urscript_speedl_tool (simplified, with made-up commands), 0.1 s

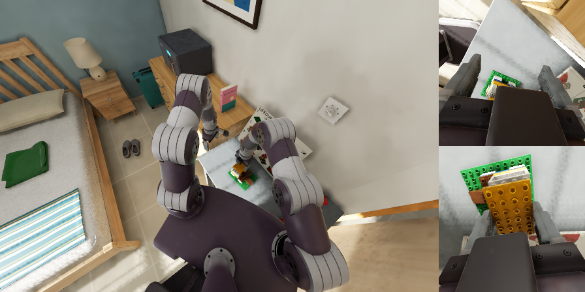R 138 808 373, 1 100 -2, -64 2 77, 63. L -47 733 485, 0 100 1, 51 -1 86, 94. Base. Camera 936, 0 85 53, 100 0 0

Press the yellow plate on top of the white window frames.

right: speedl(in_tool([0.002, 0.008, 0.025, -0.01, 0.00, -0.03]), a=5)
right: rq_move(112)
left: speedl(in_tool([0.000, 0.000, 0.000, 0.00, 0.00, 0.00]), a=5)
left: rq_move(0)
set_base([0.000, 0.000, 0.00])
